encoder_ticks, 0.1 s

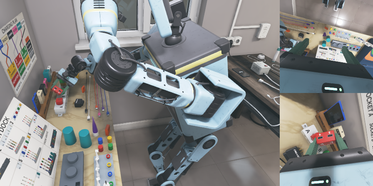R joints 59 41 -31 96 -141 67 -51, 646 -309 940, 69 13 -71, 72 -23 66, 53. L joints 134 3 -66 85 -67 114 -87, 365 -36 1263, 0 0 -100, 0 100 0, 110. Torso joints 454. Base. Camera 393 699 1580, -20 -79 -58, -97 23 2
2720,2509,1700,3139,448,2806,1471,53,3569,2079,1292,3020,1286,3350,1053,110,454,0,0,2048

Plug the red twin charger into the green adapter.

2671,2481,1796,3140,408,2823,1677,44,3569,2079,1292,3020,1286,3350,1053,110,454,0,0,2048
